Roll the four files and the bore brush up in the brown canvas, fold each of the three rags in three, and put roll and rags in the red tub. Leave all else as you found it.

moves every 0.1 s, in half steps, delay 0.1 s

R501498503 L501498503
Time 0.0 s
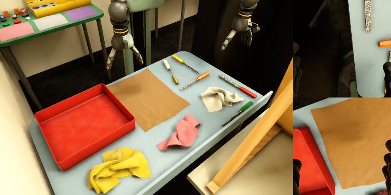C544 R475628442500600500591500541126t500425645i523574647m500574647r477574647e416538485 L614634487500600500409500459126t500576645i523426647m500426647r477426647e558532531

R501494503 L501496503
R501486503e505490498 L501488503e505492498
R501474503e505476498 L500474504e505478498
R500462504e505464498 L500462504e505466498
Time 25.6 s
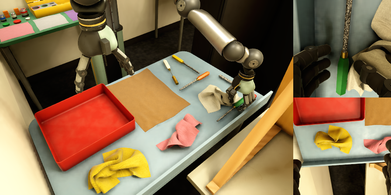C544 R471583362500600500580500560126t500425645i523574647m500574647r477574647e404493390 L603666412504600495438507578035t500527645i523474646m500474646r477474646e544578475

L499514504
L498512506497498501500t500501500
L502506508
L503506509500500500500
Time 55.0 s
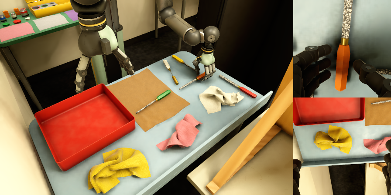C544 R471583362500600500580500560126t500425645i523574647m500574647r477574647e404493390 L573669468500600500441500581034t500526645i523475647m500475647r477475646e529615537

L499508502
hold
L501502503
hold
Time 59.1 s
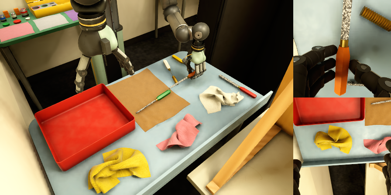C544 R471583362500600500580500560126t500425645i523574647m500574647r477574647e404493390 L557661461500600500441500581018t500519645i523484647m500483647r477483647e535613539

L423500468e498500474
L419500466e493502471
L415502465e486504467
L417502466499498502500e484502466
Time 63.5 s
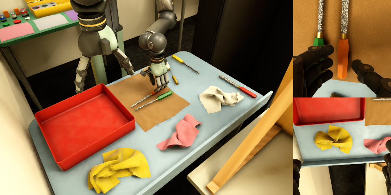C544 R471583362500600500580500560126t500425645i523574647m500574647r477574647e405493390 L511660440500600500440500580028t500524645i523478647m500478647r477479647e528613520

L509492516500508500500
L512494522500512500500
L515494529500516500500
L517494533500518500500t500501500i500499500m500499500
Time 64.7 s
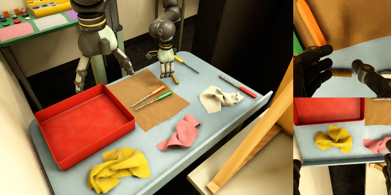C544 R471583362500600500580499560126t500425645i523574647m500574647r477574647e404493390 L522656461500600500481501598030t500524645i523477647m500477647r477477647e537612542

L529498558500536500500
L529498558500536500500
L531498559501536498500
L530498556501534498500i500499500r500499500
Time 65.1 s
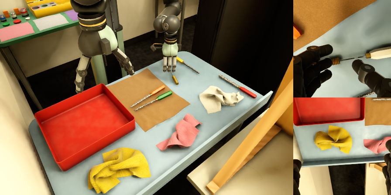C544 R471583362500600500580500560126t500425645i523574647m500574647r477574647e405493390 L529656473500600499508501600031t500525645i523477647m500476647r477477647e538611555

L528498555501534498500m500499500
L530498553501534498500
L528498552500534500500t500501500r500499500e491486542
L526500551502532501500e489488538
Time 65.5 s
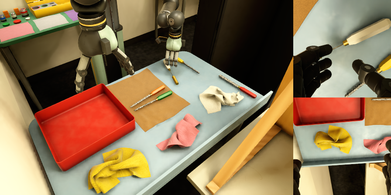C544 R471583362500600500580500560126t500425645i523574647m500574647r477574647e405493390 L534656483500600499530500595032t500525645i523476647m500476647r477476647e536608567

L523500544501528498500
L523500542501528498500
L523502542501528498500
L522508543500528500500
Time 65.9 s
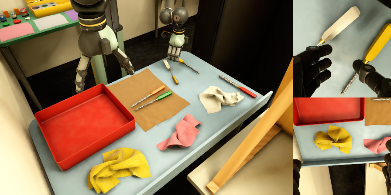C544 R471583362500600500580500560126t500425645i523574647m500574647r477574647e405493390 L541656494500600500554500584033t500526645i523476647m500475647r477475647e532606575

L523514542500528500500
L523520542501528498500
L521522538501528498500
L518520534501526498500
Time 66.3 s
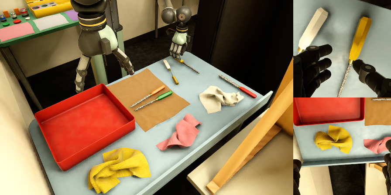C544 R471583362500600500580500560126t500425645i523574647m500574647r477574647e405493390 L545658502500600499568501573033t500526645i523476647m500475647r477475647e523605580

L516516527501518498500e455506499
L509510518500512500500e460506495
L502506511e481502497
L501502506501502498500e497500501
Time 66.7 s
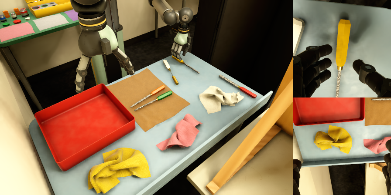C544 R471583362500600500580500560126t500425645i523574647m500574647r477574647e405493390 L549662508499600499580501560033t500526645i523476647m500475647r477475647e513607580

hold
hold
L496508502
L493518503
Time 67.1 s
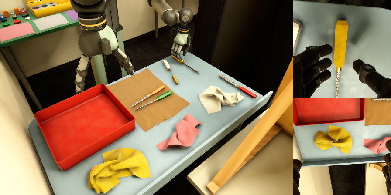C544 R471583362500600500580500560126t500425645i523574647m500574647r477574647e405493390 L550662509500600500580500559033t500526645i523476647m500475647r477475647e512607581

L493524503
L493524503
L496520502
L499514502
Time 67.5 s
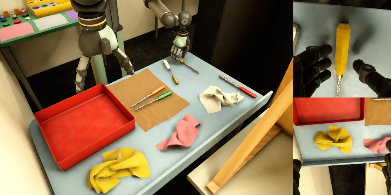C544 R471583362500600500580500560126t500425645i523574647m500574647r477574647e405493390 L548667509500600500580500560033t500526645i523476647m500475647r477475647e506608578

L499510502
L499508502
L499506502
hold
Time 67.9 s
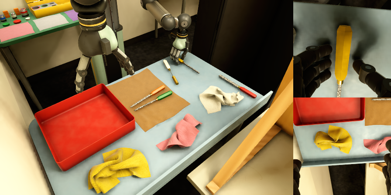C544 R471583362500600500580500560126t500425645i523574647m500574647r477574647e405493390 L548670509500600500580500560033t500526645i523476647m500475647r477475647e502609575

Li500499500
hold
Lt500500499
Lt500501499i500498500
Lt500497500i500502500m500502500r500503500
Lt500495500i500505500m500505500r500506500
Lm500505500
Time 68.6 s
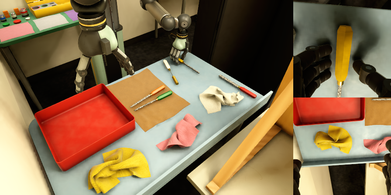C544 R471583362500600500580500560126t500425645i523574647m500574647r477574647e405493390 L548670509500600500580500560031t500525645i523476647m500476647r477476647e502609575

Lt500495500i500505500m500505500r500506500
Lt500495500i500505500m500505500r500506500
Lt500495500i500505500m500505500r500506500
Lt500499500i500505500m500502500r500506500
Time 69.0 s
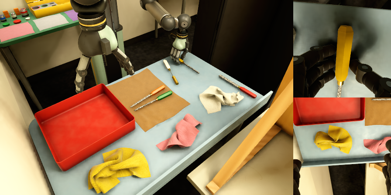C544 R471583362500600500580500560126t500425645i523574647m500574647r477574647e405493390 L548670509500600500580500560022t500520645i523481647m500481647r477482647e502609575

Lt500497499i500501499r500502499
L501502503t500493497i500502498m500503498r500503498
Lt500488496i500504498m500505498r500504498
Lt500488496i500505499r500505498
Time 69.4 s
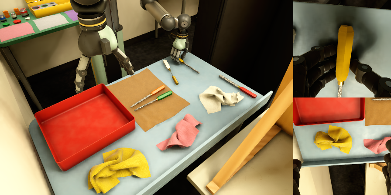C544 R471583362500600500580500560126t500425645i523574647m500574647r477574647e405493390 L548670509500600500580500560019t500520645i523483646m500483646r477484647e502609575

Li500505499
Lm500505498
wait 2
L499494502
L499488502
L500480500
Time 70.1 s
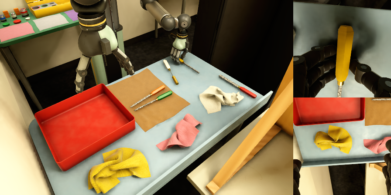C544 R471583362500600500580500560126t500425645i523574647m500574647r477574647e405493390 L548670509500600500580500560018t500519645i523483646m500483646r477484647e503609576

L499474502
L501472503
L499474502499498502500e538490515
L496478495499496502500e537492510
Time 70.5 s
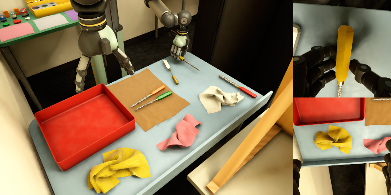C544 R471583362500600500580500560126t500425645i523574647m500574647r477574647e405493390 L548665509500600500580500560018t500519645i523483646m500483646r477484647e508607580

L493482488500494500500e532496507
L487484480500490500500e535498502
L481484471500486500500
L477484463500480500500
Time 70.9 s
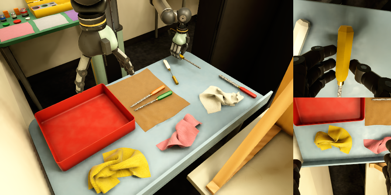C544 R471583362500600500580500560126t500425645i523574647m500574647r477574647e405493390 L547661506500600500577500564018t500519645i523483646m500483646r477484647e516606582

L472486455499476502500
L466486446499474502500
L462486441497472501500
L462486439498468499500
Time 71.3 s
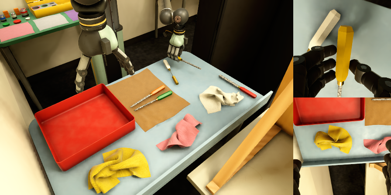C544 R471583362500600500580500560126t500425645i523574647m500574647r477574647e405493390 L541658496500600500565500576018t500519645i523483646m500483646r477484647e527606577

L458488436499466502500
L458488434499466502500e531516432
L457488431499466502500e525516426
L459490435499466502500
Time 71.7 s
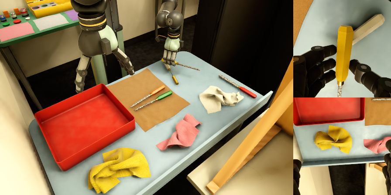C544 R471583362500600500580500560126t500425645i523574647m500574647r477574647e405493390 L533656484500600500548500588018t500519645i523483646m500483646r477484647e535609565

L458492436499466502500
L460494440497468501500
L464496442497470501500
L466498446499472502500
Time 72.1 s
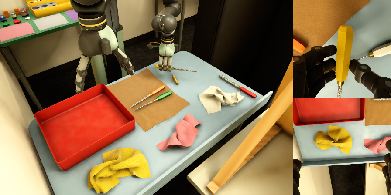C544 R471583362500600500580500560126t500425645i523574647m500574647r477574647e405493390 L523655468500600500521500598018t500519645i523483646m500483646r477484647e537612550

L468498447499472502500
L464498445499470502500
L462498441498468499500e487500429
L462498441498468499500e485498428
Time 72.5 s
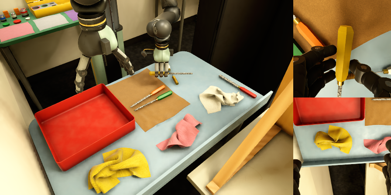C544 R471583362500600500580500560126t500425645i523574647m500574647r477574647e405493390 L516655455500600500499500600018t500519645i523483646m500483646r477484647e534613536

L463500440499466502500e476498431
L462500441499466502500
L464498442499468502500
L464500445497468501500
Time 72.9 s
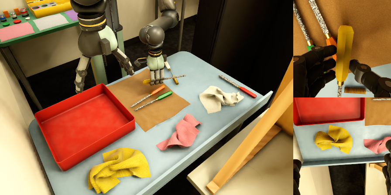C544 R471583362500600500580500560126t500425645i523574647m500574647r477574647e405493390 L509655443500600500477500597018t500519645i523483646m500483646r477484647e530613521

L466502446498470499500
L468500450500472500500
L470500454499474502500
L473502461497478501500
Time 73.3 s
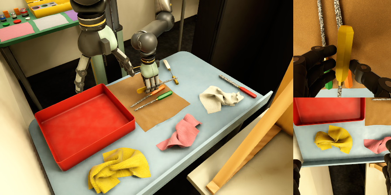C544 R471583362500600500580500560126t500425645i523574647m500574647r477574647e404493390 L501656431500600500455500589018t500519645i523483646m500483646r477484647e523611509

L478502468498484499500
L486500481498490499500
L494500491
hold
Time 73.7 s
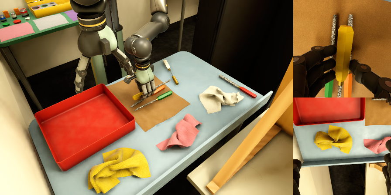C544 R471583362500600500580500560126t500425645i523574647m500574647r477574647e405493390 L495656422501600500442500581018t500519645i523483646m500483646r477484647e516609502

hold
hold
hold
B500499500
B500492500
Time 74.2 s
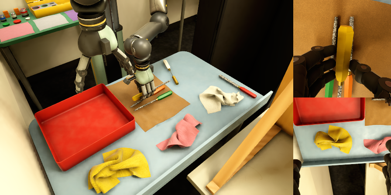C544 R471583362500600500580500560126t500425645i523574647m500574647r477574647e405493390 L495657421500600500441501581018t500519645i523483646m500483646r477484647e516609502

B500483500
B500478500
B500483500
hold
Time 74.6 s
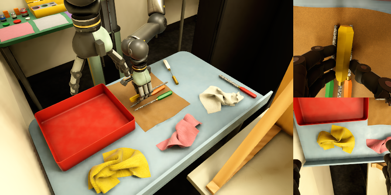C544 R467583359500600500580500560126t500425645i523574647m500574647r477574647e400493387 L491657418500600499441501581018t500519645i523483646m500483646r477484647e511609498

hold
hold
hold
hold
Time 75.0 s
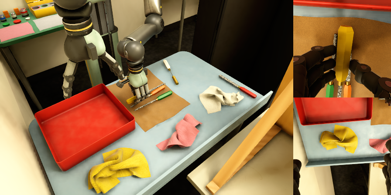C544 R465583358500600500580500560126t500425645i523574647m500574647r477574647e399493386 L489657417500600500442501581018t500519645i523483646m500483646r477484647e510609497

hold
hold
hold
hold
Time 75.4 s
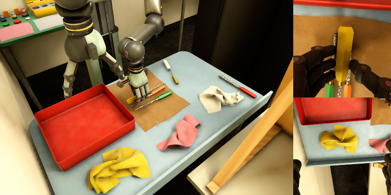C544 R464584357500600501580499560126t500425645i523574647m500574647r477574647e398493386 L488657417501600500442501581018t500519645i523483646m500483646r477484647e509609497

hold
R501498503 L509502508
L516508513500498500500
L522514514t500489496i500506498m500504499
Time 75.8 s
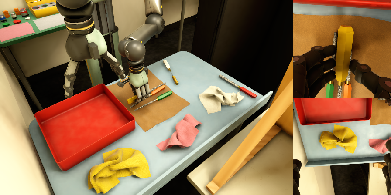C544 R465583357500600500580500560126t500425645i523574647m500574647r477574647e399493386 L489657417500600500442501581018t500519645i523483646m500483646r477484647e510609498

R499498504 L522516514500498500500
L514516512
L504514508
L499514504
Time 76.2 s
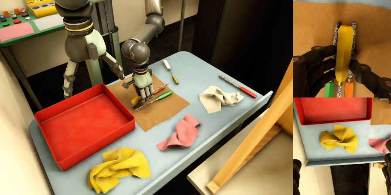C544 R464584357500600500580499560126t500425645i523574647m500574647r477574647e398493386 L493660419500600500440500580019t500519645i523483646m500483646r477484647e510611501

L498514503
L499514502
L501512503
L499510504
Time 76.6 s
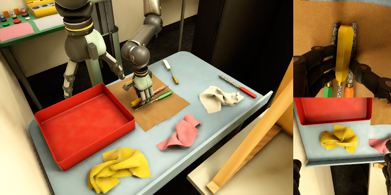C544 R464583357500600500580500560126t500425645i523574647m500574647r477574647e398493386 L493664420500600500440500580019t500519645i523483646m500483646r477484647e508611502

L499508504
L499506504
L501504503
hold
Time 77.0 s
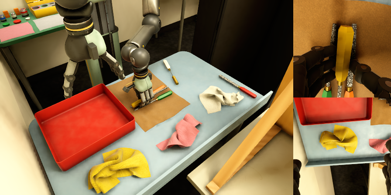C544 R465583357500600500580500560126t500425645i523574647m500574647r477574647e398493386 L493666420500600500440500580019t500519645i523483646m500483646r477484647e506612503

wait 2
Lt500495498i500503499m500502500r500503499
Lt500499500i500501500m500501500r500501500
Lt500501500i500499500m500499500r500499500
hold
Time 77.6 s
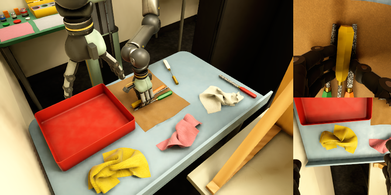C544 R465583357500600500580500560126t500425645i523574647m500574647r477574647e398493386 L493667420500600500440500580020t500520645i523483646m500482647r477484647e505612503

Lt500501500i500499500m500498500r500499500
Lt500503500i500497500m500497500r500495500
Li500497500
Li500497500
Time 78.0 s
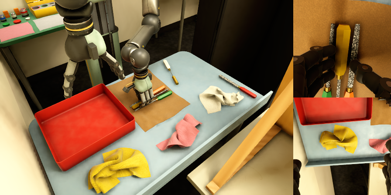C544 R465583357500600500580500560126t500425645i523574647m500574647r477574647e398493386 L493667420500600500440500580024t500521645i523481646m500480647r477481647e505612503

hold
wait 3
L501492503
L502484504
L504474505
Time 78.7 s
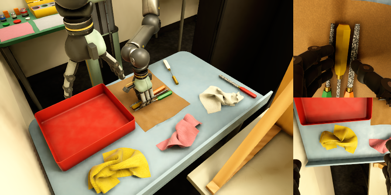C544 R465583357500600500580500560126t500425645i523574647m500574647r477574647e398493386 L493666420500600500440500580026t500523645i523479647m500479647r477479647e506612503

L506468506e519500500
L504468508
L508470510t500501500m500499500
L513474509
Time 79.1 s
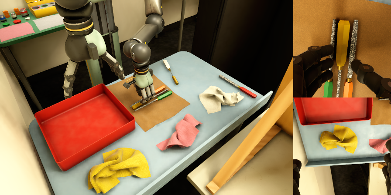C544 R465583357500600500580500560126t500425645i523574647m500574647r477574647e398493386 L494660421501600500440501580026t500523645i523479647m500479647r477479647e511611503

L521480509500504500500
L531482511498508499500
L542482513498512499500t500501500i500499500m500499500r500499500
L552482515498516499500
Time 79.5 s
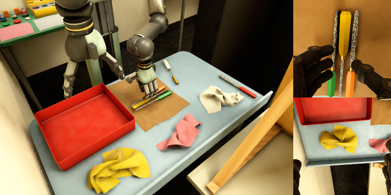C544 R464583357500600500580499560126t500425645i523574647m500574647r477574647e398493386 L499656422501600499443501582028t500524645i523479647m500478647r477479647e516611505

L561484516497518498500i500499500
L570484518495522497500
L577484517496524495500t500501500i500499500m500499500r500499500
L582484518496526495500
